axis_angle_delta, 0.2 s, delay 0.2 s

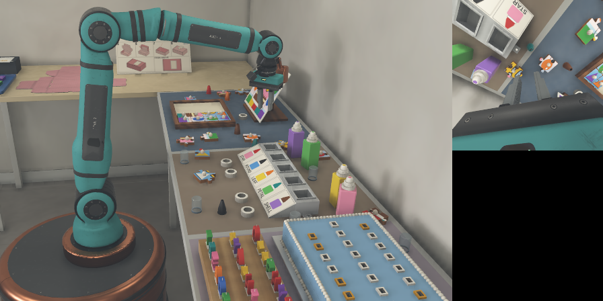R 679 -44 165, 4 4 -100, -66 75 1, 27. Base. Camera -8 -1494 710, 32 85 -41, 94 -34 2

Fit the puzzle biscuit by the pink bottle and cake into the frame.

position: 2.1 -11.0 1.7; rotation: 0.41 -0.49 0.77 7.6
base: 0.0 0.0 0.0
